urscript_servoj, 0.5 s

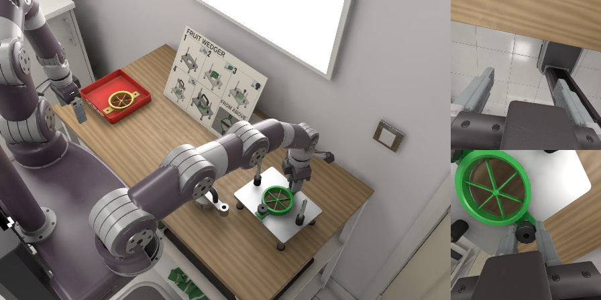R joints 4 83 7 40 0 50 -151, 607 -230 1017, 0 -1 -100, 55 84 -1, 30. L joints 50 5 48 111 0 16 -50, 239 398 1155, 0 1 -100, 0 -100 -1, 94. Torso joints 980. Base. Camera -87 -612 2129, 44 44 -78, 71 -70 0
servoj([0.0731, 1.4428, 0.1296, 0.6918, -0.0085, 0.8766, -2.6270]) # right
rq_move(173) # right
servoj([0.8674, 0.0904, 0.8353, 1.9307, -0.0044, 0.2747, -0.8643]) # left
rq_move(0) # left
set_torso([0.980])
set_base([0.000, 0.000, 0.0000])

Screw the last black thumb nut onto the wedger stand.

servoj([0.0715, 1.4354, 0.1371, 0.6959, -0.0125, 0.8705, -1.6423]) # right
rq_move(255) # right
servoj([0.8689, 0.0896, 0.8353, 1.9316, -0.0033, 0.2745, -0.8669]) # left
set_base([0.000, 0.000, 0.0001])
